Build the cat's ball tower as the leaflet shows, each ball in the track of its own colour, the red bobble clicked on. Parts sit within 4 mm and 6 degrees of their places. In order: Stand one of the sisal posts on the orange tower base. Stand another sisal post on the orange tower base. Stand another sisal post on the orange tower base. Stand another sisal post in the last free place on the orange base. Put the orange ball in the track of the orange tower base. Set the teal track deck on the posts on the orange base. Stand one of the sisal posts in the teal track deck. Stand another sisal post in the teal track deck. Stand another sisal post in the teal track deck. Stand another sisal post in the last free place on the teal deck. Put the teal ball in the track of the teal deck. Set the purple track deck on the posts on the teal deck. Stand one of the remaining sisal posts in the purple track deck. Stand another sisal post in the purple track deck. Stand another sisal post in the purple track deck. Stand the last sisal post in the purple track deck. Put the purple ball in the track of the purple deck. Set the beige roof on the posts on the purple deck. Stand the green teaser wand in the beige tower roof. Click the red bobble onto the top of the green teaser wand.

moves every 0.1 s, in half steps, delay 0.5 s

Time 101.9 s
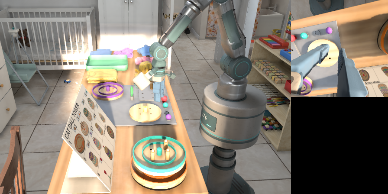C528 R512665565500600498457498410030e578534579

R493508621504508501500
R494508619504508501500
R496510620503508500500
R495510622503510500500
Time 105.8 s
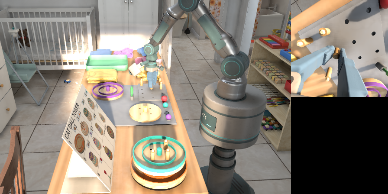C528 R508690655499600500438500422016e559551622

R498482385
R499484383
R497484382
R497486382
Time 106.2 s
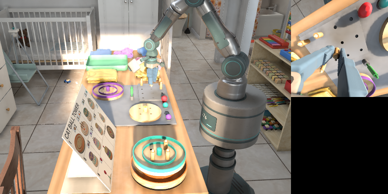C528 R508680640499600501438500422016e564543611

R497486382
R497486382
R497484382
R497484382
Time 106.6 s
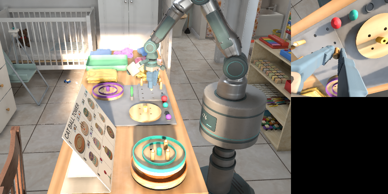C528 R507677617500600501438500422016e566540599

R497484382
R497486382
R497486382
R494486382496498502500
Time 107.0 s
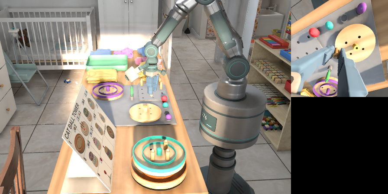C528 R505675593500600501438500422016e568538588

R494486382
R497486382
R496486381
R496486384
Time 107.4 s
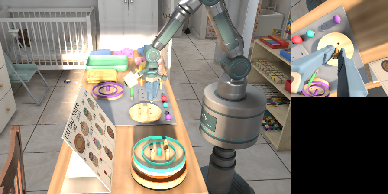C528 R505672569500600500438500422016e569538578

R496486384
R496484384
R496486384
R496486384
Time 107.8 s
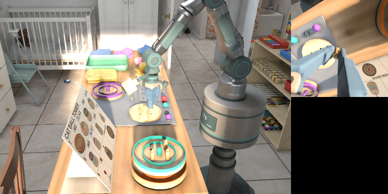C528 R504669546499600500438499421016e568540568

R496486384
R496488384
R496494386
R497504389
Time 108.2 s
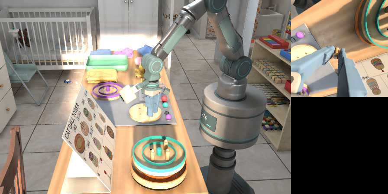C528 R502666522499600499438499421016e567544558

R498518408
R499536436
R500542467
R501536488
